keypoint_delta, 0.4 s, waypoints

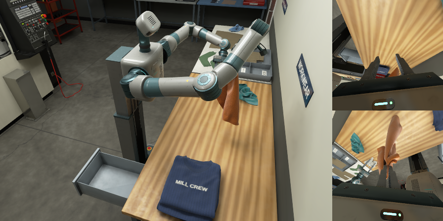R 356 566 1085, -16 87 46, -88 8 -46, 8. L 380 875 1441, -19 79 -59, 97 23 -1, 60. Base. Camera 1941, -1 63 77, 100 2 0

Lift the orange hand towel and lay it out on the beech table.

R504511510478511474492509470 L508495490493460454492470476 B500500500
